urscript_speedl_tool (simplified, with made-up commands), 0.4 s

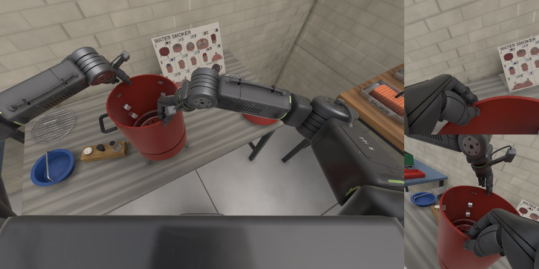R -118 416 294, -29 92 -25, -65 0 76, 0, tips 13 35 104, 21 44 106, 5 43 105, -9 36 47, -18 35 43. L -273 416 476, 30 92 26, 64 0 -77, 0, tips 13 -34 103, 20 -42 105, 5 -43 105, -9 -36 47, -18 -35 43. Base. Head 0 59. Camera 755, 0 86 51, 100 0 0

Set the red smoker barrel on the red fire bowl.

right: speedl(in_tool([-0.012, 0.001, 0.021, 0.00, 0.00, 0.00]), a=5)
right: rq_move(255)
right: set_thumb([0.000, 0.000, 0.000])
right: set_index([0.000, 0.000, 0.000])
right: set_middle([0.000, 0.000, 0.000])
right: set_ring([0.000, 0.000, 0.000])
right: set_little([0.000, 0.000, 0.000])
left: speedl(in_tool([-0.004, 0.000, 0.023, 0.00, 0.00, 0.00]), a=5)
left: rq_move(253)
left: set_thumb([0.000, 0.000, 0.000])
left: set_index([0.000, 0.000, 0.000])
left: set_middle([0.000, 0.000, 0.000])
left: set_ring([0.000, 0.000, 0.000])
left: set_little([0.000, 0.000, 0.000])
set_base([0.000, 0.000, 0.000])
set_head([0.00, 0.00])
